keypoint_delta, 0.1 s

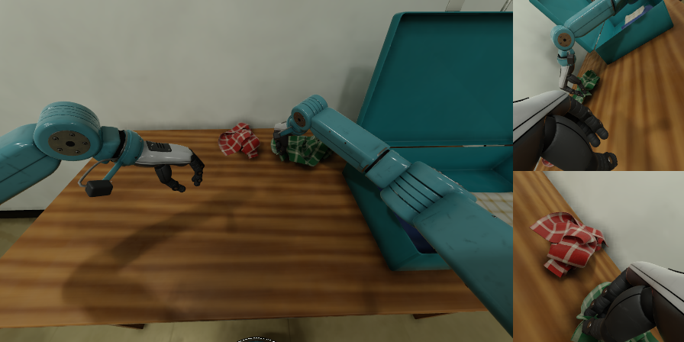R 87 416 514, 0 100 0, -30 0 95, 0, tips 15 35 125, 21 49 125, 4 49 125. L -164 335 284, 7 100 5, -83 9 -56, 20, tips 15 -29 124, 21 -64 125, 4 -64 125. Base. Head 0 46. Camera 478, 0 72 70, 100 0 0

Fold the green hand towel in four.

R499483492500500500500500500t501512496i499494498m500497499 L500500500496501497504500502t500500500i500499500m500500500 B500500500 E500500
